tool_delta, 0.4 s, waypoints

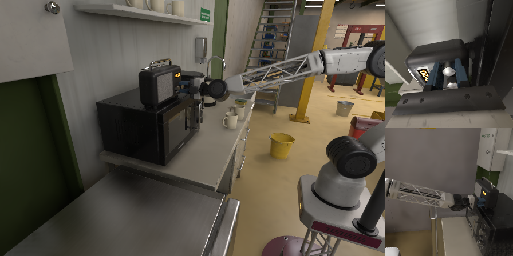R -44 240 1024, -93 0 38, 0 100 0, 27. Camera 575, 1 41 91, 100 -2 0

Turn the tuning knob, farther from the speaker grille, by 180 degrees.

R500501500500500500515
